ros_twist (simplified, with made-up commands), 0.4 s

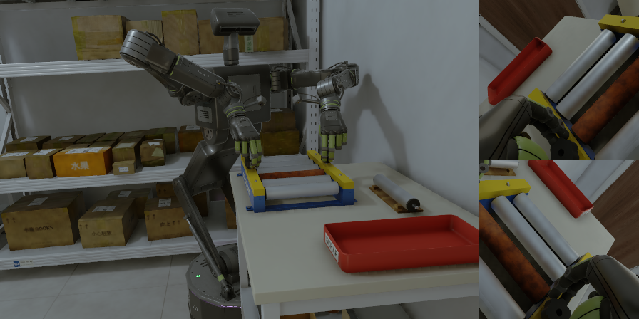R 411 -232 89, 1 0 -100, 97 -25 1, 31, tips 15 22 125, 24 68 126, 6 69 126, -10 40 66, -21 39 59. L 537 -34 90, 1 0 -100, -71 71 -1, 31, tips 15 -22 125, 24 -69 126, 6 -68 126, -10 -40 66, -22 -39 59. Base. Camera 1213 -871 380, -77 58 -27, 61 79 -5

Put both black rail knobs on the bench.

right_twist: {linear: {x: 0.000, y: 0.000, z: 0.004}, angular: {x: 0.00, y: 0.00, z: 0.03}}
right_gripper: {position: 0.014}
right_thumb: {thumb_x: 0.004, thumb_y: 0.038, thumb_z: -0.014}
right_index: {index_x: -0.003, index_y: -0.018, index_z: -0.007}
right_middle: {middle_x: -0.001, middle_y: -0.018, middle_z: -0.009}
right_ring: {ring_x: 0.000, ring_y: -0.002, ring_z: -0.006}
right_little: {little_x: 0.001, little_y: 0.000, little_z: -0.009}
left_twist: {linear: {x: 0.000, y: 0.000, z: 0.001}, angular: {x: 0.00, y: 0.00, z: 0.03}}
left_gripper: {position: 0.013}
left_thumb: {thumb_x: 0.004, thumb_y: -0.044, thumb_z: -0.016}
left_index: {index_x: -0.003, index_y: 0.022, index_z: -0.008}
left_middle: {middle_x: 0.000, middle_y: 0.019, middle_z: -0.010}
left_ring: {ring_x: 0.000, ring_y: 0.001, ring_z: -0.007}
left_little: {little_x: 0.002, little_y: 0.000, little_z: -0.005}
cmd_vel: {linear: {x: 0.000, y: 0.000}, angular: {z: 0.000}}
